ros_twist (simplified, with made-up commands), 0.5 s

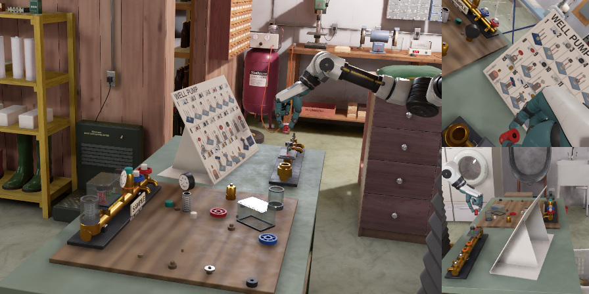R 489 -536 1060, 1 1 -100, 99 11 1, 6, tips 15 32 124, 16 61 126, 7 44 67, -10 41 60, -22 41 53. Base. Camera 556 1213 1482, 7 -96 -28, -99 -9 4

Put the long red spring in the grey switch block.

twist: {linear: {x: 0.005, y: 0.000, z: -0.002}, angular: {x: 0.00, y: 0.00, z: 0.00}}
gripper: {position: 0.000}
thumb: {thumb_x: 0.003, thumb_y: 0.001, thumb_z: 0.001}
index: {index_x: 0.000, index_y: 0.000, index_z: 0.000}
middle: {middle_x: 0.000, middle_y: 0.000, middle_z: 0.000}
ring: {ring_x: 0.000, ring_y: 0.000, ring_z: 0.000}
little: {little_x: -0.001, little_y: 0.000, little_z: 0.002}
cmd_vel: {linear: {x: 0.001, y: 0.000}, angular: {z: 0.004}}
